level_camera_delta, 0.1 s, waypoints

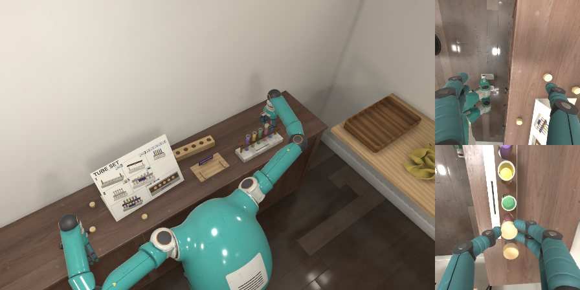R 313 1415 1310, -2 100 3, -56 -3 82, 18, tips 0 -17 145, 12 18 146, -12 18 147. L -545 1406 569, 1 100 1, -57 0 82, 126, tips 0 75 145, 12 -74 147, -12 -74 147. Base. Camera 2382, 1 77 63, 100 -2 0

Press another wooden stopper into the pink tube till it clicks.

R500508500499500499486t500526487i500480491m500477489 L501500501500502500500 B500500500
